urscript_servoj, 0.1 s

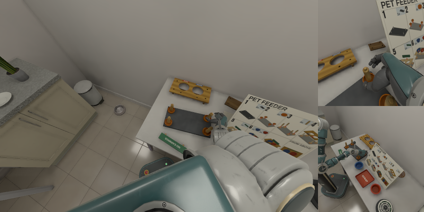R joints -40 -1 37 121 -3 -34 87, 266 -454 83, 69 -1 -72, 0 -100 2, 54, tips 15 12 124, 24 81 125, 6 81 125, -10 41 66, -22 40 59. Torso joints 841. Base. Camera 112 -27 726, 47 -17 -86, -35 -94 0
servoj([-0.6986, -0.0132, 0.6395, 2.1035, -0.0447, -0.5991, 1.5194])
rq_move(113)
set_thumb([0.015, 0.012, 0.124])
set_index([0.024, 0.081, 0.125])
set_middle([0.006, 0.081, 0.125])
set_ring([-0.010, 0.041, 0.066])
set_little([-0.022, 0.040, 0.059])
set_torso([0.841])
set_base([0.000, 0.000, 0.0000])

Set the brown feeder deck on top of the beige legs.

servoj([-0.7077, -0.0072, 0.6448, 2.1318, -0.0329, -0.6237, 1.5190])
set_little([-0.021, 0.039, 0.060])
